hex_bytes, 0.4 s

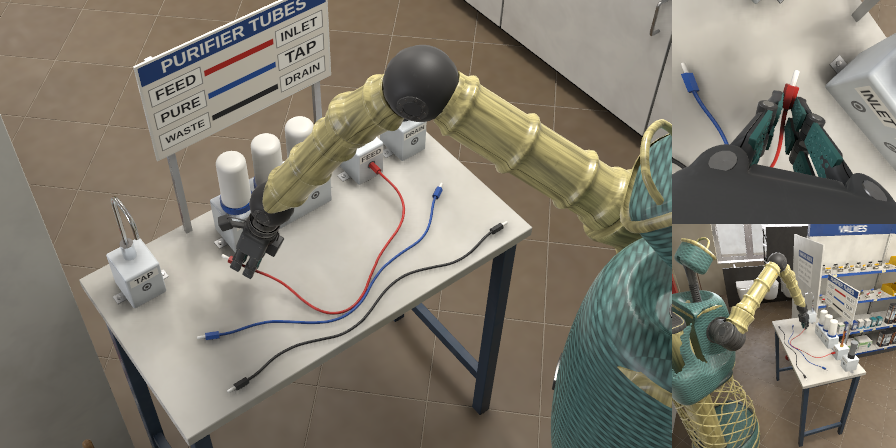R -244 1634 1268, -32 94 11, 40 3 92, 14. Camera 1707, -3 77 64, 100 3 0

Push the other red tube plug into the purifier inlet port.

70B9F77B873167CB32FFF
